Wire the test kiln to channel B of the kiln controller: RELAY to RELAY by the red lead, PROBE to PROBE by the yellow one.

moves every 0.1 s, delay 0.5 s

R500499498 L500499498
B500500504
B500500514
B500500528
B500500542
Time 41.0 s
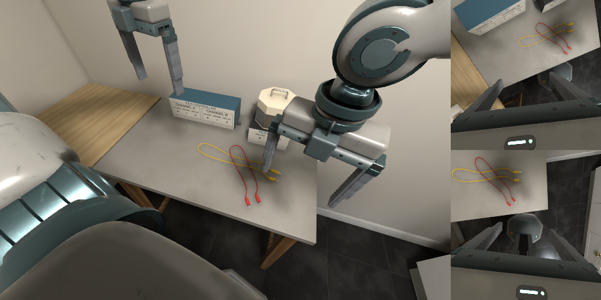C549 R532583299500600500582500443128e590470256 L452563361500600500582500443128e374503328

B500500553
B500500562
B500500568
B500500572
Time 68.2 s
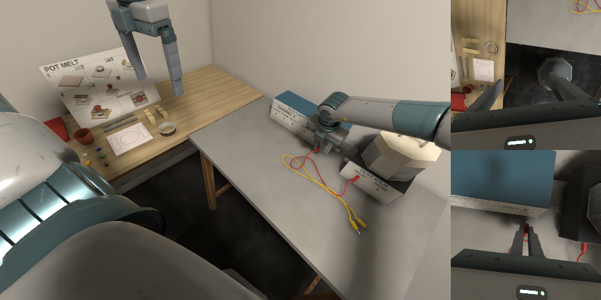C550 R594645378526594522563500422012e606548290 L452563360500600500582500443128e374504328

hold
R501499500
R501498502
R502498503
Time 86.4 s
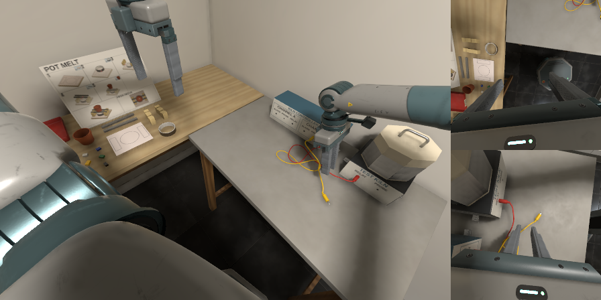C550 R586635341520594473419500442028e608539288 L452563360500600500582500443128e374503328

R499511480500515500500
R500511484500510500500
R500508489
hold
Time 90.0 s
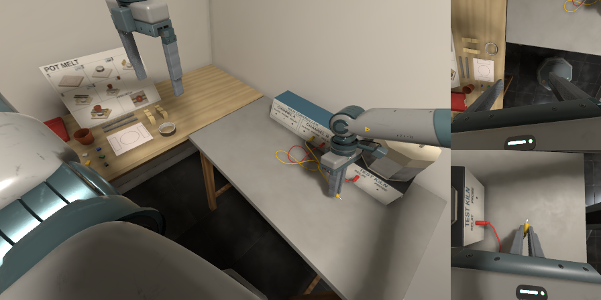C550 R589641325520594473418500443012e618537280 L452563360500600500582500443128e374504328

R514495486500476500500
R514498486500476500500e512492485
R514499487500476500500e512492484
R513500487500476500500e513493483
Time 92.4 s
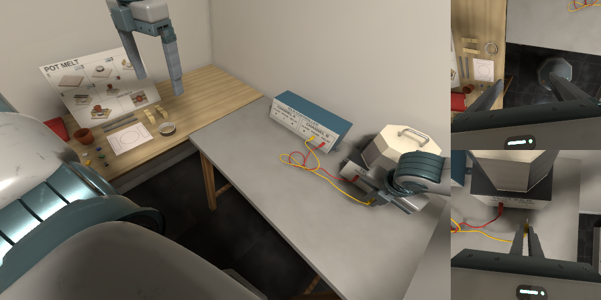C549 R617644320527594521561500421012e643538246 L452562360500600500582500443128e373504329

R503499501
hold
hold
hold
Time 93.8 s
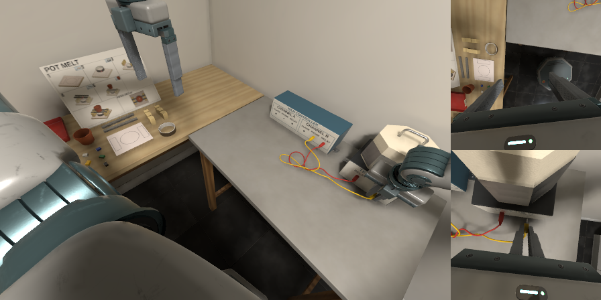C549 R622644324526594522563500422012e643539247 L452563360500600500582500443128e373504328

R507499504
R508499505
R508499505
R509499506
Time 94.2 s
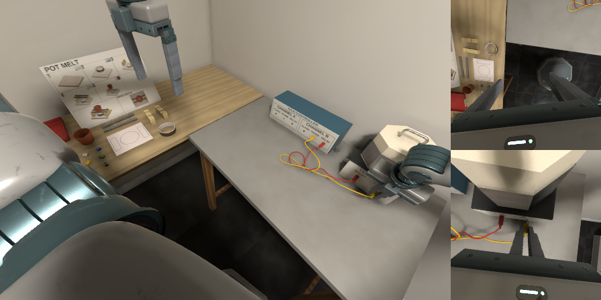C549 R624644326526594521563500422012e643539247 L452563360500600500582500443128e373504328

hold
R507499504
hold
hold
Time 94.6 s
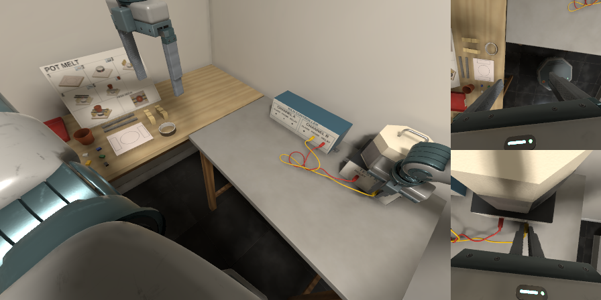C549 R625644327526594521563500422012e643539248 L452563361500600500582500443128e374504329

R502499500
R499499498
R498499497
hold
hold
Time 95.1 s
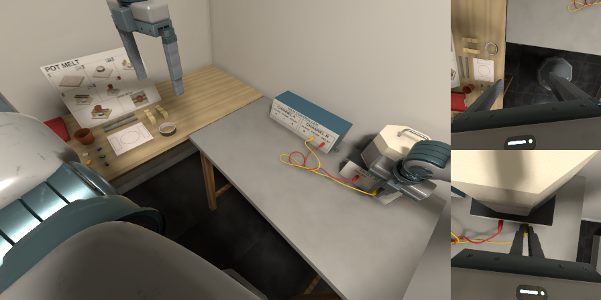C549 R626644328525595521563500422012e643539248 L452563361500600500582500443128e374504329

hold
R500499498500500500516
R501499499
hold
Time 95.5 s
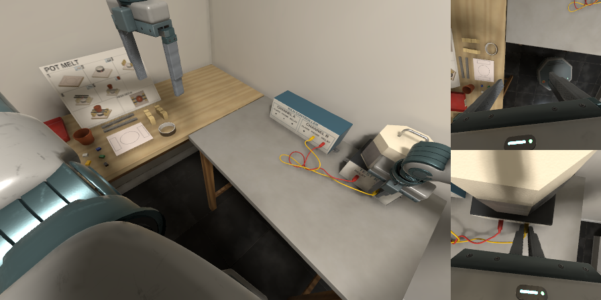C549 R625644327526594522563500422012e643539247 L452563361500600500582500443128e373504328

R500497499
R496490496
R492479492
R486466487
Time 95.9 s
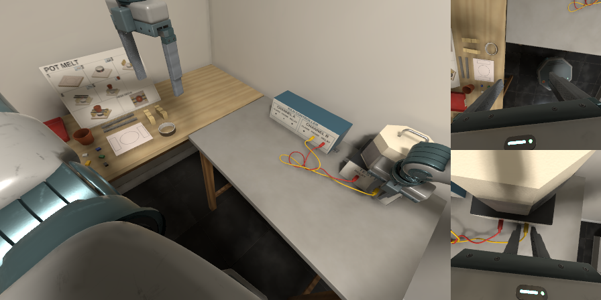C549 R625644327526594522563500422028e643539247 L452563360500600500582500443128e373504328

R480456483e499470490
R475450479
R472448476
R471450474
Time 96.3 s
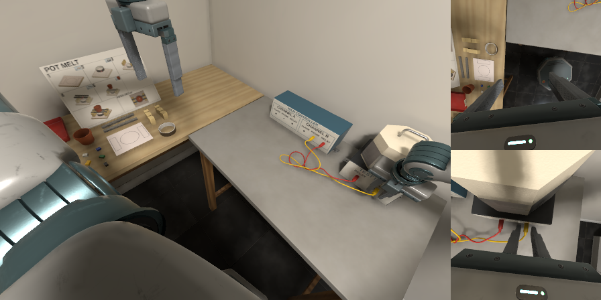C549 R625642326527594522563500422028e643538246 L452563360500600500582500443128e373504328

R472455474
R476463478
R482473483e495480495
R489483489
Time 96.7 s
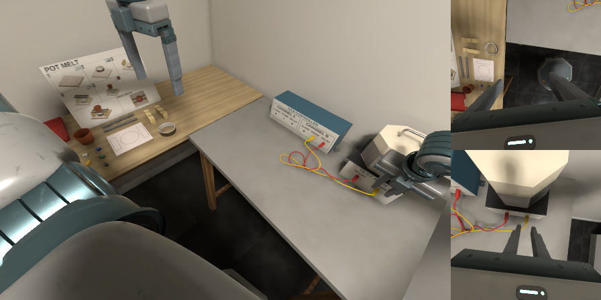C549 R617627321527594522563501422028e643527242 L452563360500600500582500443128e373504328

hold
hold
hold
hold
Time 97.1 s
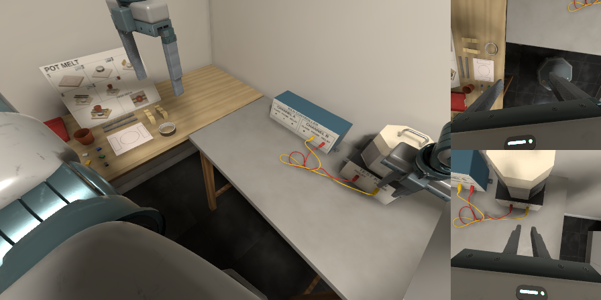C549 R609614314527594522563500422028e642519238 L452563361500600500582500443128e374504329

hold
hold
hold
hold
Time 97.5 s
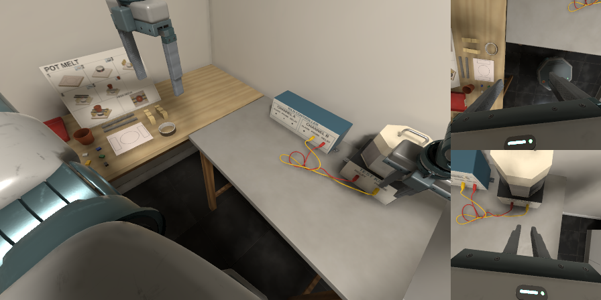C549 R608612313527594522563500422028e641517238 L452563361500600500582500443128e374504329

hold
hold
hold
hold
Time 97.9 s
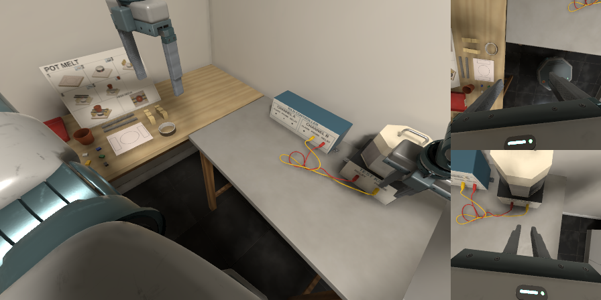C549 R608612313526594522563500422028e641517238 L452562361500600500582500443128e374504329

hold
hold
hold
hold
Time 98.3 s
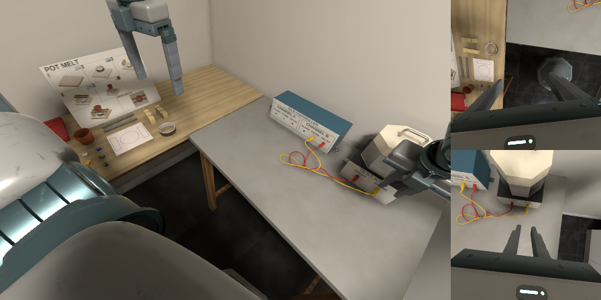C549 R608612313526594522563500422028e641517238 L452562361500600500582500443128e374504329

done
